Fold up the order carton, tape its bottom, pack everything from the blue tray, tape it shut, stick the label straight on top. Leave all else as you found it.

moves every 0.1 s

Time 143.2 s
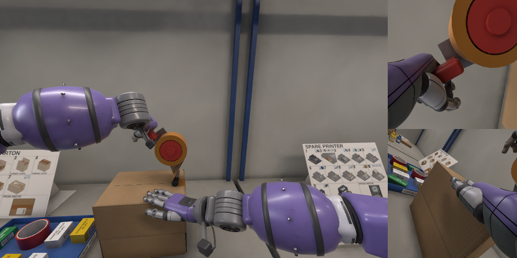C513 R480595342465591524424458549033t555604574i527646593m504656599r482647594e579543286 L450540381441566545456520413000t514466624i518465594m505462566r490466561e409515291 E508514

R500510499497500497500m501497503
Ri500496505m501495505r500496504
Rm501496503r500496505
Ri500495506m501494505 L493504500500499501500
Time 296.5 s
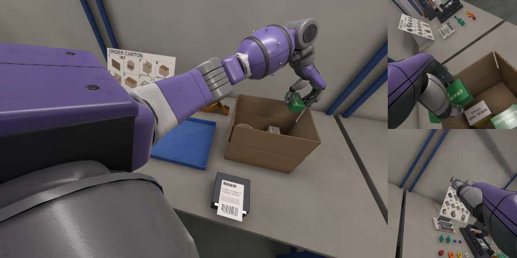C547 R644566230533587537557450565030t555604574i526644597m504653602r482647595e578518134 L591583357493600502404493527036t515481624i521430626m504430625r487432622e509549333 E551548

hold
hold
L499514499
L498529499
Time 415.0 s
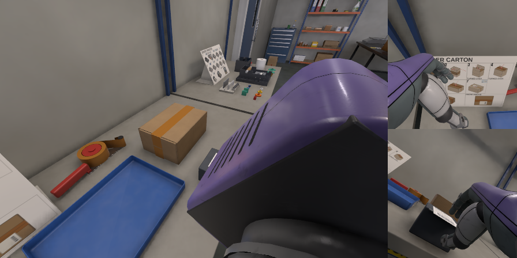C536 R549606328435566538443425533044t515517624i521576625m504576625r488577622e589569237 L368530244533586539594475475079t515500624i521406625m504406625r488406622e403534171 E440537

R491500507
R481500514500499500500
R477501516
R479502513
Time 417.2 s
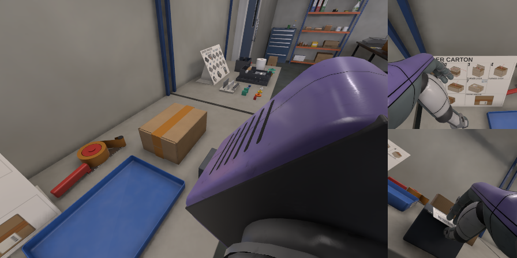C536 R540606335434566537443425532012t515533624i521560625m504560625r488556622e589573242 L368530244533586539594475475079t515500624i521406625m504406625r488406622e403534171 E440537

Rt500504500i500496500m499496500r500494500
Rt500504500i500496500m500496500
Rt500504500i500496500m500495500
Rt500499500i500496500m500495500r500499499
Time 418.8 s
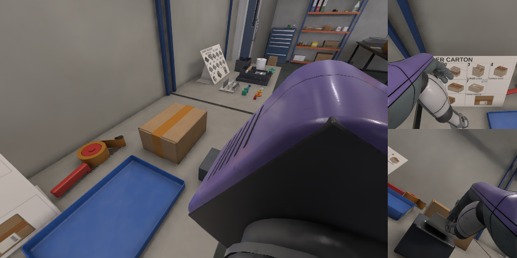C536 R545593332435566537443425532000t515540623i520552625m504552624r487550621e592566238 L369530244533586539594475475079t515500624i521406625m504406625r488406622e403534171 E440537

R500460500t501511496i500493497e504487494
R499455501m500497499e502492497
R498454501r501499500e498502498
R497454501e499502500
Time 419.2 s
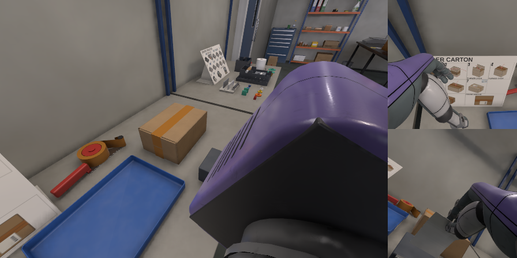C536 R545574332435566537442425532000t515541623i521552625m504552625r488549621e593562236 L369530244533586539594475475079t515500624i521406625m504406625r488406622e403534171 E440537

R498457501500500501500e500503503
R499473501e500504504
Re499505503
R500499500
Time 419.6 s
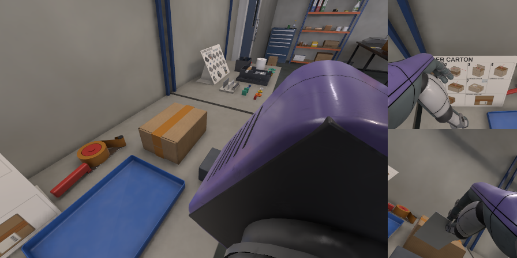C536 R544564332434566537443425532000t515541623i521552625m504552625r488549621e593563237 L369530244533586539594475475079t515500624i521406625m504406625r488406622e403534171 E440537

R500500500
Li500499500
Lt517491502i501491498m500496500r500499500
Lt544468496i503475491m500483500r499491499
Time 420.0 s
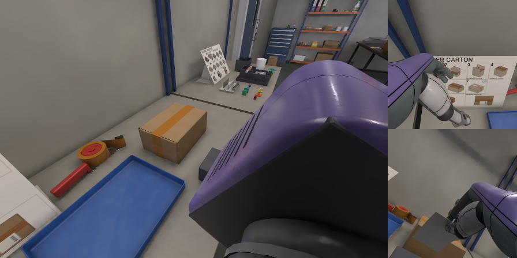C536 R544564332434565537443424532000t515541623i521552625m504552625r488549621e593563237 L369530244533586539594475475079t526496626i521400624m504403625r488405622e403534171 E440537

Lt555442479i504464482m500462493r498479496
Lt536425460i504468481m500453483r496462485
Lt496426454i503480486m500467483r496467483
Lt484453469i502491492m500486490r497476483
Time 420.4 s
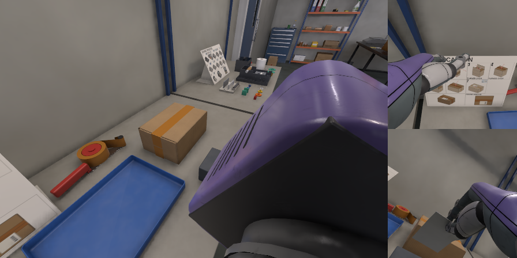C536 R544564332434565537443424532000t515541623i521552625m504552625r488549621e593563237 L369530244533586539594475475035t569408582i526362603m504354610r483365606e403534171 E440537

Lt483478486i501494494m500492492r498488490
Lt492494497i500496495m500493493r499493494
Lt496498500i500497496
B499497500
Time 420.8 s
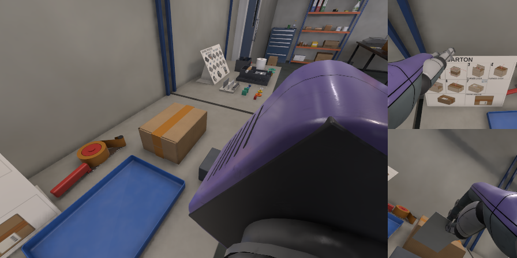C536 R544564332434565537443424532000t515541623i521552625m504552625r488549621e593563237 L369530244533586539594475475030t557396574i526358598m504346602r482355598e403534171 E440537

Lr500499498 B499491500
Lr500498498 B498485500
Lt501500500r500500499 B497480500
Lr500501501 B496475501
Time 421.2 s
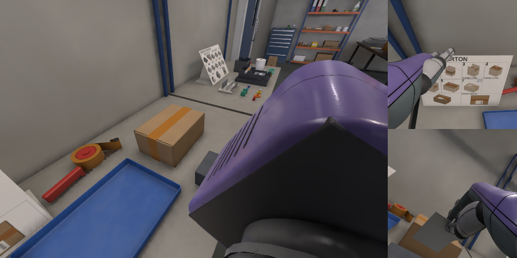C536 R545564332434565537443424532000t515541623i521552625m504552625r488549621e592563236 L369530244533586539594475475030t557396574i526357597m504346602r482355597e402534170 E440537

Lt499500500 B495471501
B494468501
B494466500
B494465500
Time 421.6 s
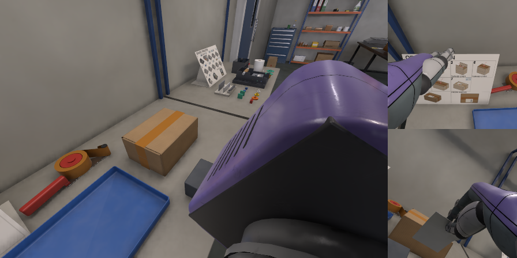C536 R544565332434565537443424532000t515541623i521552625m504552625r488549621e592563236 L369529244533586539594475475030t555396574i526357597m504346602r482355597e401534169 E440537

B494464501
B494465501
B495467501
B495470500
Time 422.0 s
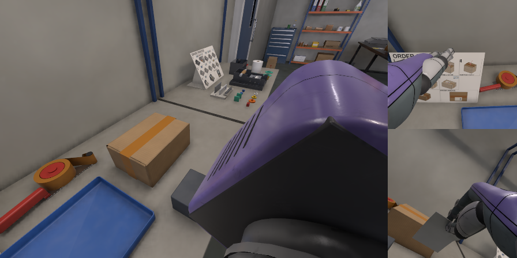C536 R544565332434565537443424532000t515541623i521552625m504552625r488549621e592563236 L369529244533586539594475475030t555396574i526357597m504346602r482355597e401534169 E440537

B495472500
B496477501
B497482501
B498488500
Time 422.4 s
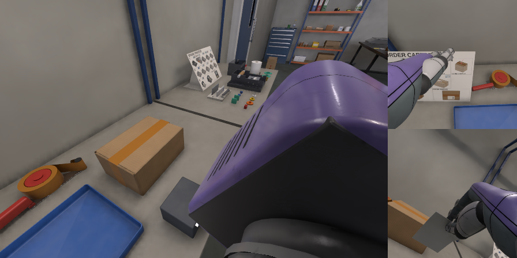C536 R544565332434565537443424532000t515541623i521552625m504552625r488549621e592563237 L369529244533586539594475475030t555396574i526357597m504346602r482355597e402534170 E440537

B499494500
Rt500510496m501498499 B500497500
B501495500
B502489500
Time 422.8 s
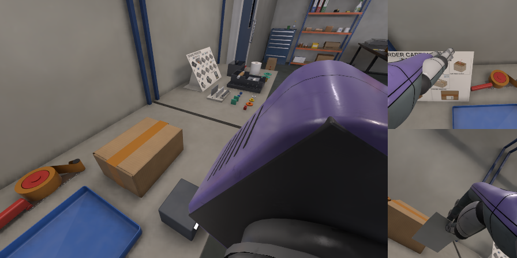C536 R545564332434565537443424532000t515541623i521552625m504553625r488549621e593563238 L369530244533586539594475475030t555396574i526357597m504346602r482355597e403534171 E440537

B503483501
B505478501
B506473501
B506469501
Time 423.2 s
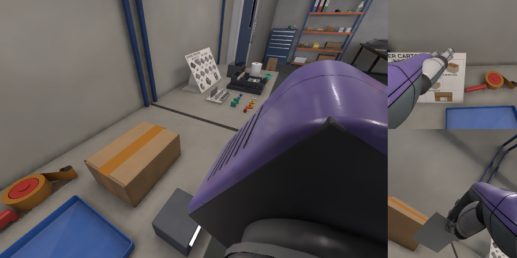C536 R545564332434565537443424532000t515541623i521552625m504553625r488549621e593563236 L369530244533586539594475475030t555396574i526357597m504346602r482355597e402534170 E440537

B506467501
B507465501
B507464501
B507464501
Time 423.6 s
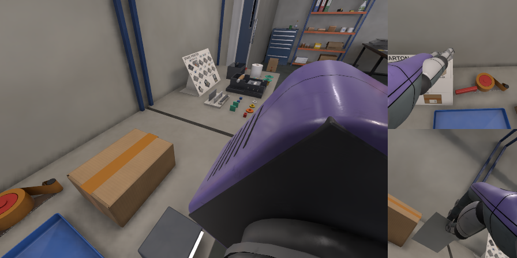C536 R545564332434565537443424532000t515541623i521552625m504553625r488549621e592563236 L369530244533586539594475475030t555396574i526357597m504346602r482355597e402534169 E440537

B507465501
B507468501
B506470501
B505474501
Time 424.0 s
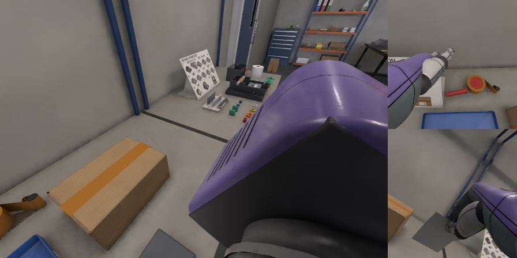C536 R544564332434566537443424532000t515541623i521552625m504553625r488549621e593563236 L369530244533586539594475475030t555396574i526357597m504346602r482355597e402534169 E440537

B504478501
B503483501
B502488501
B501494500
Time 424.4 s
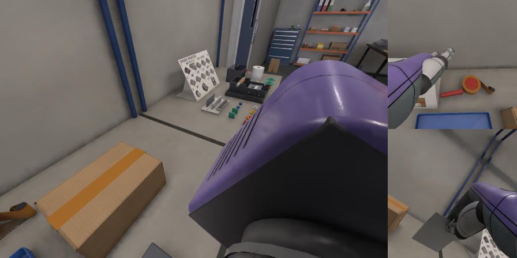C536 R544565332434565537443424532000t515541623i521552625m504553625r488549621e593563237 L369530244533586539594475475030t555396574i526357597m504346602r482355597e402534170 E440537

hold
hold
hold
hold
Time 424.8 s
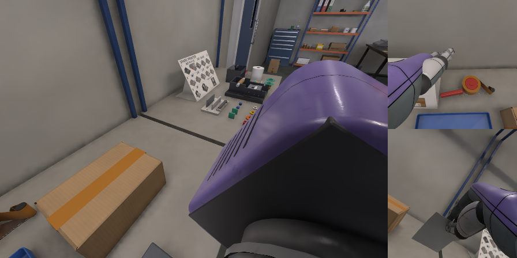C536 R544564332434565537443424532000t515541623i521552625m504553625r488549621e593563238 L369530244533586539594475475030t555396574i526357597m504346602r482355597e403534171 E440537

hold
E510502
E536504
E569508
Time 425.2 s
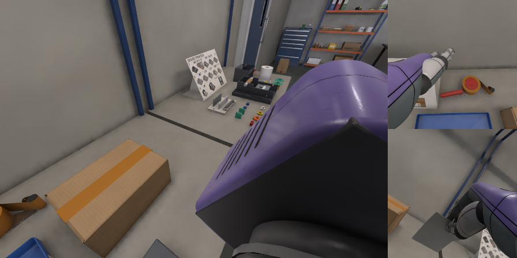C537 R552564329437565542446424537000t515541623i521552625m504553625r488549621e593563230 L370529254536586536591475468030t555396574i526357597m504346602r482355597e398534179 E444538

E594511
E603512
E589511
E557507
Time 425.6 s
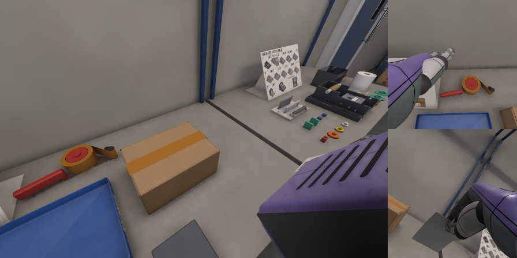C540 R587563300459565564465424555000t515541623i521552625m504553625r488549621e586562194 L390528303547586519571475435030t555396574i526357597m504346602r482355597e387533223 E468540

hold
hold
hold
hold
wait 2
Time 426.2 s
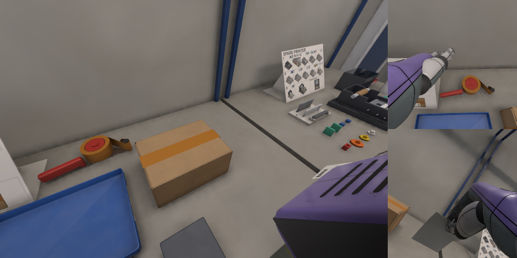C540 R591563295463565566468424557000t515541623i521552625m504553625r488549621e584562188 L395528310548586516567475430030t555396574i526357597m504346602r482355597e386533230 E471541

R487509512502494508500 L511510498503509503500
R473517524504487515500 L522521495506518506500
R467518529505485517500e512533533 L527525495507521507500
R464515529505484517500e510531535 L528526494507522506500
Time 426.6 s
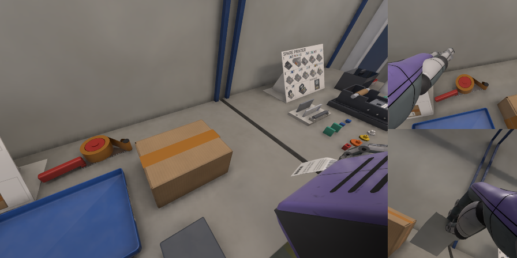C540 R581568303443554562474417549000t515541623i521552625m504553625r488549621e587572197 L402535308545588512552485416030t555396574i526357597m504346602r482355597e385539226 E471541

R461511527505483515500e509529538 L526525494507521506500
R459507526505482513500e507529541 L526524494507521506500
R456505527505481513500e497537549 L527526494507522507500
R455503527505481512500e485541554 L527525494507521506500
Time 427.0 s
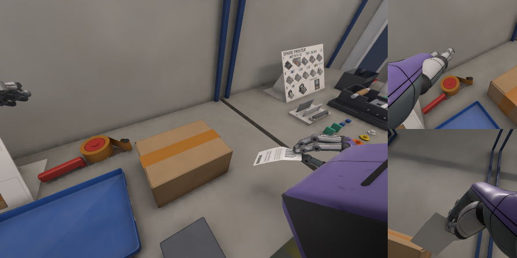C540 R563571314418534546482408536000t515541623i521552625m504553625r488549621e589586216 L414546305539592508524499403030t555396574i526357597m504346602r482355597e385548220 E471541

R454500525505480510500e487532555 L526525494507521506500
R453497523505479508500 L527526494507522506500
R454493520506479505500 L527525494507521506500
R453489518506479503500 L527525494507521506500
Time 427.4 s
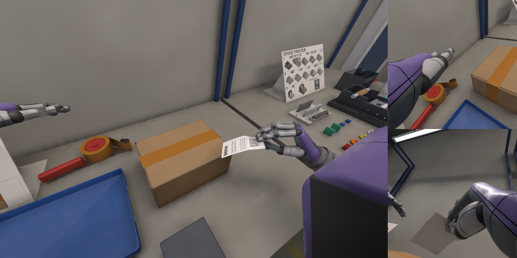C540 R542569323404520520484404523000t515541623i521552625m504553625r488549621e585597240 L425557303533594507492510401030t555396574i526357597m504346602r482355597e387556216 E471541

R452487516507479502500 L527526493507521507500
R453486514507479501500 L526525494507521507500
R455485512507478498500 L527526494507522506500
R459484510508479495500e494488558 L526525494507521506500
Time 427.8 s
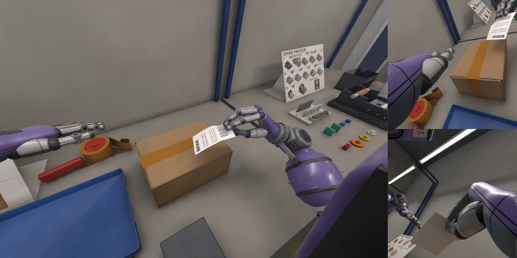C540 R521563328402519490480402507000t515541623i521552625m504553625r488549621e582597265 L437569300525596508459518410030t555396574i526357597m504346602r482355597e389562215 E471541

R461483509509480493500t501510497i499492497e493482558 L527525493507521507500
R464484508509481491500 L527525493507521507500
R469484507509482489500 L526525493507521506500
R474486507509484488500 L525524494506520506500
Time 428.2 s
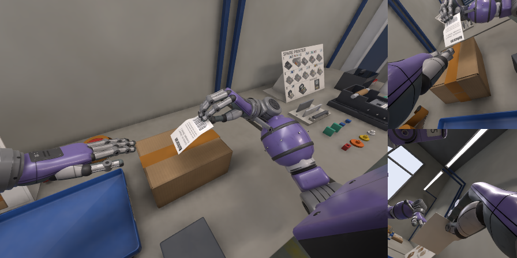C540 R506557331413534465469406486000t515541624i520552625m504553625r488549621e577588289 L448580297518598512432521430030t555396574i526357597m504346602r482355597e392568216 E471541

R485491505506491492500 L516515496504513504500
R496497502502497497500
hold
hold
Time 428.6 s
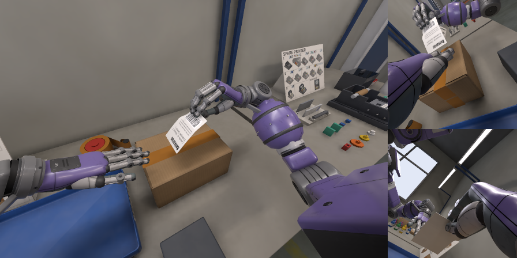C540 R503555332419542460464409478000t515541624i520552625m504553625r488549621e574584297 L452583296516598513423521439030t555396574i526357597m504346602r482355597e394571217 E471541

R500500500
hold
R500507500
R500520500499500499500
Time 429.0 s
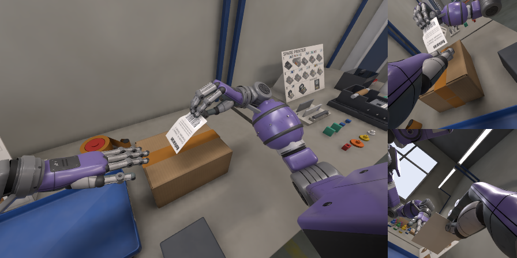C540 R503556332419542460464409478000t515541624i520552625m504553625r488549621e574584297 L452583296516598513424521439030t555396574i526357597m504346602r482355597e394570217 E471541

R501530501
R501531502499500499500
R501528501 L505504502
R501526501 L514510507
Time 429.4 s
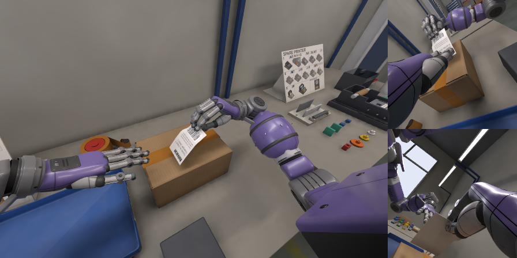C540 R503569332419542459463409480000t515541624i520552625m504553625r488549621e573587294 L452584296516598513424521439030t555396574i526357597m504346602r482355597e394571217 E471541

R502523501e501503496 L520515511
R504520503499500500500 L522517512
R506519503 L522517512
R507518503 L521515512
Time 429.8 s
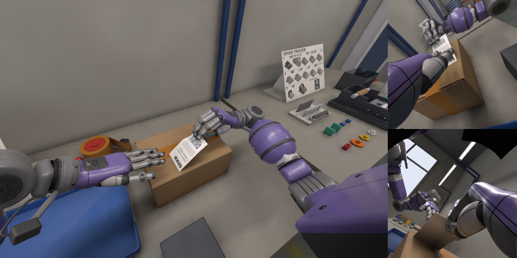C540 R505578333419542459463409481000t515541624i520552625m504553625r488549621e573588292 L461591301516598513424521439030t555396574i526357597m504346602r482355597e399576223 E471541

R507518504 L522515512
R506517504 L522515512
R503512502 L517514509
R501506501 L508513504
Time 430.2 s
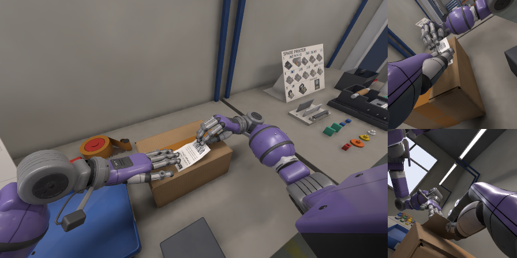C540 R507585334419542459463409481000t515541624i520552625m504553625r488549621e572589292 L470597306516598513424521439030t555396574i526357597m504346602r482355597e405580229 E471541

L502511501
L500510500
L500510500
L500511500
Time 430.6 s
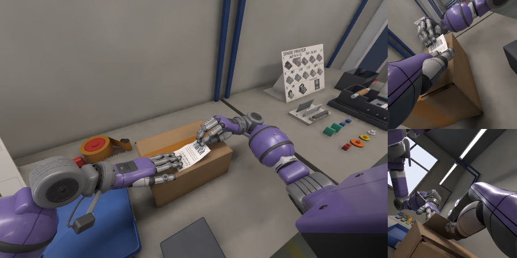C540 R507585334419542459463409481000t515541624i520552625m504553625r488549621e572589293 L471602306516598513424521439030t555396574i526357597m504345601r482355597e406582227 E471541

L499509500m500499499
L499507499
L500497500
L500481500m501503503
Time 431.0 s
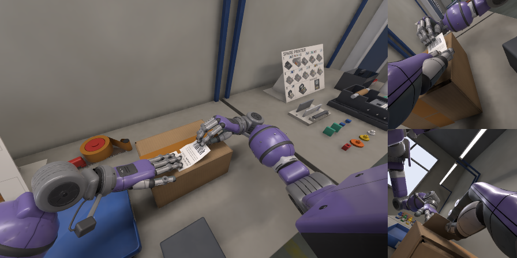C540 R507585334419542459463409481000t515541624i520552625m504553625r488549621e572589293 L471603306517597514424522439032t555396574i526356595m504343598r482354596e406583226 E471541

L507477504r500502502
L519487511m500502501
L521506511m500501501r501500500
L511521506r500499499
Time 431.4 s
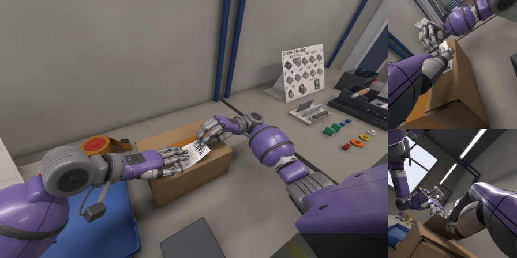C540 R507585334419542459463409481000t515541624i520552625m504553625r488549621e572589292 L476598310516598513424521439030t555396574i526357597m505347601r482356598e409582234 E471541

L503525501
L499518500
L499513499m499502503
Li500502502m499505507r500502502
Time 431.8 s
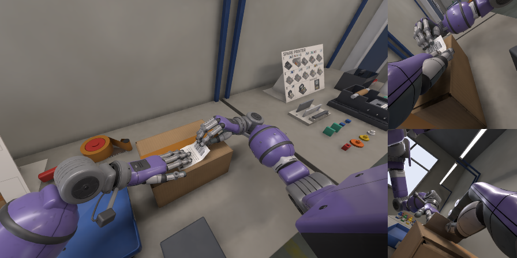C540 R507586334419542459463409481000t515541624i520552625m504553625r488549621e572589293 L477604310519597515424524440034t555396574i526354593m505341595r482353595e411585231 E471541

Li501502503m499507509r500503504
L500507500i501502503m499507509
Li501503504m499508510r500504505
Rt501506498i500496498m500498499 Li501505506m499509510
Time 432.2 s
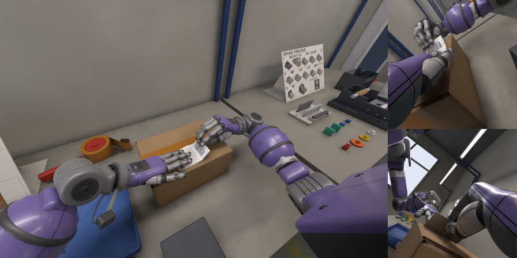C540 R507585334419542459463409481000t515541624i520552625m504553625r488549621e572589293 L478604310519597516424525440034t555396574i527354593m505342596r482353595e411585231 E471541

Rt501500500i500499500m500499500 Lm499510511
Rt500499500i500501500m500501500r500501500 Li500505506m499509510r500504505
Rt500498500i500502500m500502500r500502500 L499508499i500505506r500505505
Rt500499500i500503500m500503500r500503500 Li500506506m498508510
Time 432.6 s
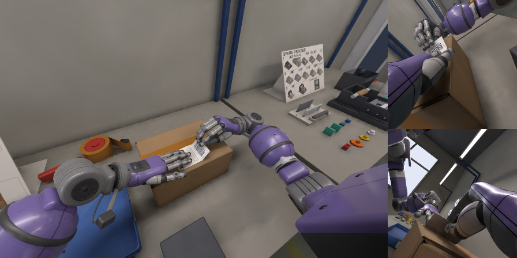C540 R507585334419542459463409481001t515537624i521553625m504554625r488550621e572589293 L478604311520597517424526440032t555396574i527355595m505343597r482354596e411585231 E471541

Rt500499499i500503500m500504500r500503500 Li501506507m498509510r500505505
Rt500494499i500508500m500508500r500509500 Lm499510511
Rt500492499i500508500m500507500r500509500 Lm499512513r500505506
Rt500493500r500509500
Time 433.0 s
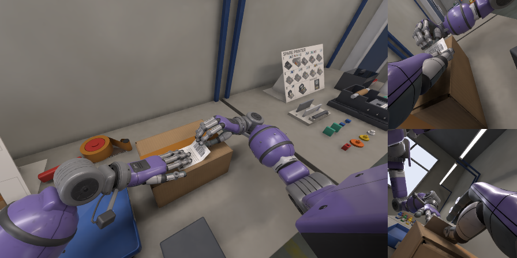C540 R507585334419542459463409481015t515531624i521560625m504561625r488559621e572589293 L478604311520597517424526440031t555396574i527356596m505344599r482355597e411585231 E471541

Rt500495500m500502500
R500500500502500496500r499503500 Lm498513513
R499499500506500490500
R498497500508500486500 Lm498513513
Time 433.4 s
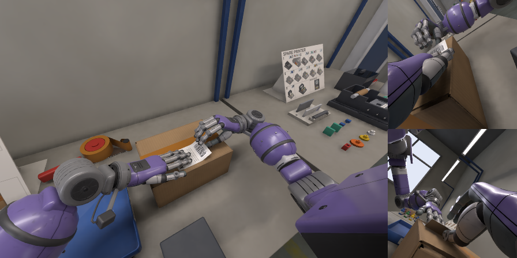C540 R507585334422549461457413477022t515526624i521563625m504563625r487564621e573588293 L478604311520596517424526440031t555396574i527356597m504345600r482355598e411585231 E471541

R498497500509500484500t500501500 Lm499513514
R499498500509500484500t499502500 Lm499514514
R499498500509501484500t499503500e515484507 Lr501504504
R499498500509501484500t499503500
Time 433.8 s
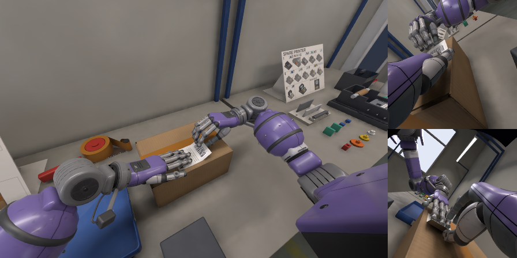C540 R507586334436571469438429467021t515527624i521563625m504563625r487564621e579582296 L478603311520596517424526440030t555396574i527357597m504345601r482356598e411585231 E471541

R499499500509500484500 Li501504504
R502496502509500484500t500502500
R509491506508500485500 Li501504504
R517483510505500490500
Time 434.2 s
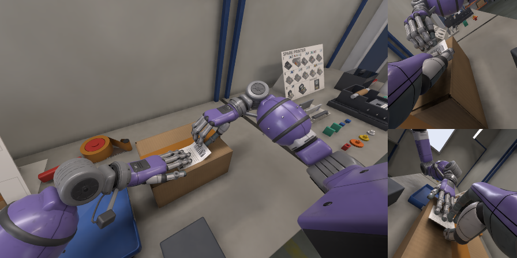C540 R509584335455587479423450459018t515530624i521563625m504563625r487564621e583575299 L478604311520596517424526440030t555396574i527357597m505346601r482356598e411585231 E471541

R523473514503500495500 Lm498514514
R526467516 Lr501503503
R527465516
R522472513 Lm498515514
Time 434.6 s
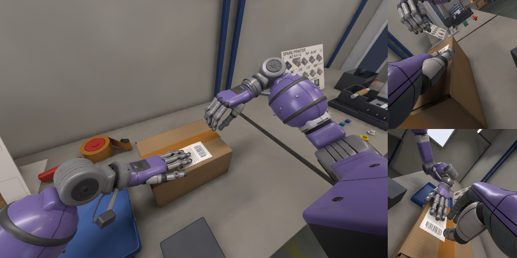C540 R520571342459589482421455458018t515530624i521563625m504563625r487564621e586567304 L478604311520596517424526440030t555396574i527357597m504345601r482356598e411585231 E471541

R510487506
R502498501 Li501504504r501503504
Lm498516514
Lr500502503
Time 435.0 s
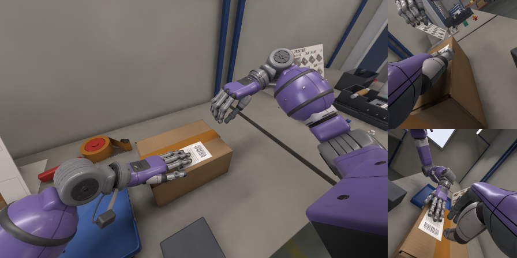C540 R523568343459589481421455458018t515530624i521563625m504563625r487564621e586565305 L478604311520596517424526440030t555396574i527357597m504346601r482356598e411585231 E471541

hold
Lm498516515r500502502
R498501501
Lm498517515
Li502503504
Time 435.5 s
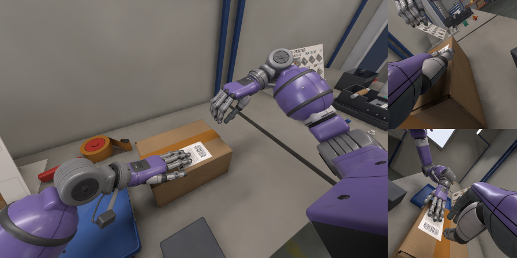C540 R522568343459589481421455458018t515530624i521563625m504563625r487564621e586565305 L478604311520596517424526440030t555396574i527357597m504346601r482355598e411585231 E471541

R500500501 Lm498517516
Lm498517516r501502502
L497507498i502503503m498518516
L497491498m498518516
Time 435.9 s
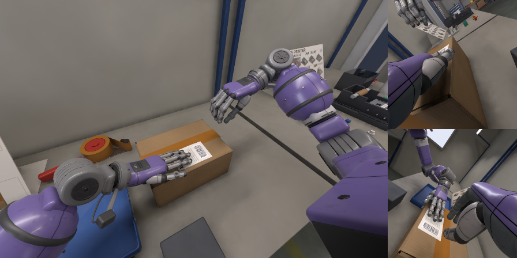C540 R522568343459589481421455458018t515530624i521563625m504563625r487564621e586565305 L478603311520597517424526440030t555396574i527357597m504346601r482356598e410585231 E471541

L500476499i501502502
L510480505i500500499r500499500
L519495509i499498498m501509507r499498498
L515514507i499498498m502491493
